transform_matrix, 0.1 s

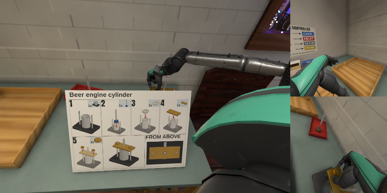R 473 -466 141, -2 0 -100, 100 -1 -2, 18, tips 15 24 125, 15 68 125, 7 44 71, -9 40 63, -21 40 57. L 485 249 204, 61 -41 -67, -78 -48 -41, 96, tips 15 12 123, 21 -106 124, 4 -106 125, -13 -107 122, -28 -104 102. Base. Head -41 37. Camera 107 -57 555, 54 -53 -65, -65 -75 6
right matrix: 0.008 1.000 -0.018 0.473 1.000 -0.008 -0.004 -0.466 -0.004 -0.018 -1.000 0.141; gripper: 0.018; thumb: 0.015 0.024 0.125; index: 0.015 0.068 0.125; middle: 0.007 0.044 0.071; ring: -0.009 0.040 0.063; little: -0.021 0.040 0.057
left matrix: 0.151 -0.775 0.613 0.485 -0.774 -0.478 -0.414 0.249 0.614 -0.412 -0.673 0.204; gripper: 0.096; thumb: 0.015 0.012 0.123; index: 0.021 -0.106 0.124; middle: 0.004 -0.106 0.125; ring: -0.013 -0.107 0.122; little: -0.028 -0.104 0.102
base: 0.000 0.000 0.000
head: -0.717 0.644

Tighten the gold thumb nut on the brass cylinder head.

right matrix: 0.009 1.000 -0.019 0.473 1.000 -0.009 -0.004 -0.466 -0.004 -0.019 -1.000 0.141; gripper: 0.012; thumb: -0.001 0.029 0.125; index: 0.031 0.062 0.125; little: -0.020 0.040 0.057
